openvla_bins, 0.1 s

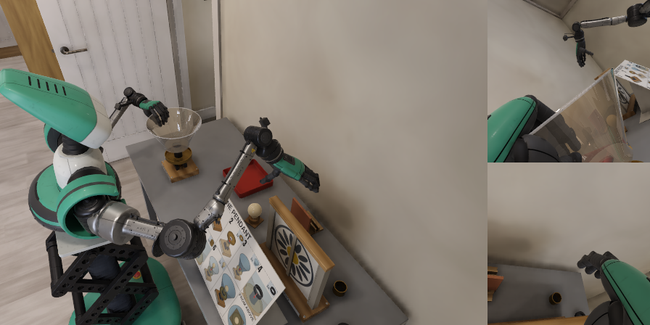R 137 69 1039, -3 74 67, 100 5 -2, 96, tips 15 -33 110, 21 125 111, 4 126 112, -13 127 108, -29 119 90. L -381 -177 1553, 54 83 13, -54 23 81, 0, tips 16 -40 124, 21 -54 125, 3 -53 125, -12 -56 121, -27 -70 109. Base. Camera 1141, 2 -75 -66

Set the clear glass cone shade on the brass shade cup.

128 128 128 128 128 128 255 128 128 128 128 128 128 128 128 128 128 128 128 128 128 128 128 129 130 128 128 128 0 128 128 128 128 128 128 128 128 128 128 128 128 128 128 128 128 128 128
